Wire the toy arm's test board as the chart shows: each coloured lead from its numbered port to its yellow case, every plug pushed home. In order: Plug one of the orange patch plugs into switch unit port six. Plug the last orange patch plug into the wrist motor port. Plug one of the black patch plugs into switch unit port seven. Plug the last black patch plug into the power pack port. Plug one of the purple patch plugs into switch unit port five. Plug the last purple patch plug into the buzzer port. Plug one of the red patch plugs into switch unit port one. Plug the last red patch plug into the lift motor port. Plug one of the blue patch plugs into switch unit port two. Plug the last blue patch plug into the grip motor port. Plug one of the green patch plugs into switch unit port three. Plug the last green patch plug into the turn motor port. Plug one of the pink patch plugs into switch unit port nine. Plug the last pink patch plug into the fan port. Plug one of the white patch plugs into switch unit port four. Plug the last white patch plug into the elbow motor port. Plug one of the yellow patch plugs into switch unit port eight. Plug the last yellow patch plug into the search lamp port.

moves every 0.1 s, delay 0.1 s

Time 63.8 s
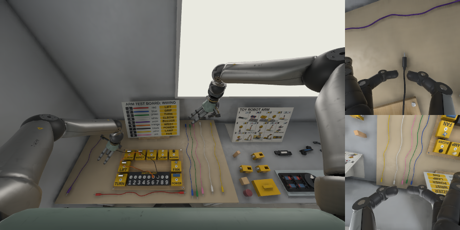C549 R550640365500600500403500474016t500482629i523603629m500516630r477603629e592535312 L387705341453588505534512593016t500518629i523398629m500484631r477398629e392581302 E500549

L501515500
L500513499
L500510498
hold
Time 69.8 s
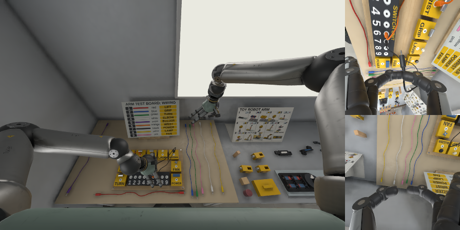C549 R550640365500600500403500474016t500482629i523603629m500516630r477603629e591535311 L478669301532591528485476596000t500508628i523401632m500496630r477399631e380580292 E500549

L561506481501495483500r500495495e521540494
L555516482501496484500e520542490
L544531486501496486500i500495495e520542486
L528542491501497490500e518536485
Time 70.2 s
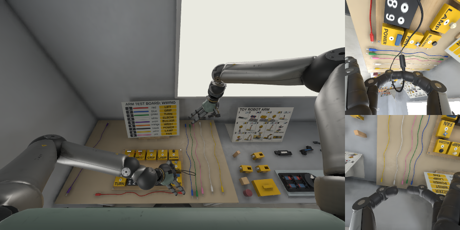C549 R550640365500600500403500474016t500482629i523603629m500516630r477603629e591535312 L504673293550581532472480594000t500508628i523401632m500496630r477398629e390596292 E500549

L512545496501499494500e514525487
L502537498502500497500i500495495e508515491
L498520499
hold
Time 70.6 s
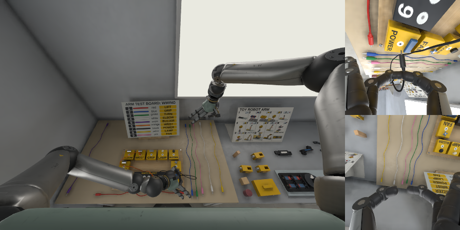C549 R550640365500600500403500474016t500482629i523603629m500516630r477603629e591535312 L509690292555576534469481593000t500508628i523400632m500496630r477398629e396608287 E500549

L499500500500500500500i500495495
hold
Li500495495
L499500499i500495495
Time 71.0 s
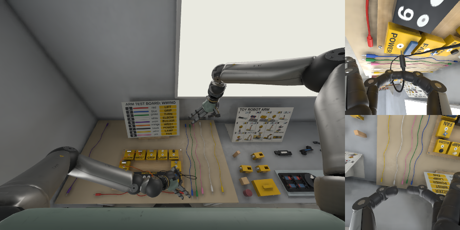C549 R550640365500600500403500474016t500482629i523603629m500516630r477603629e591535312 L509690292555576534469481593000t500508628i523399630m500496630r477398629e396609286 E500549

Li500495495
hold
hold
hold
L499500499
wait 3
L499501500498499497500
L498503501496499494500
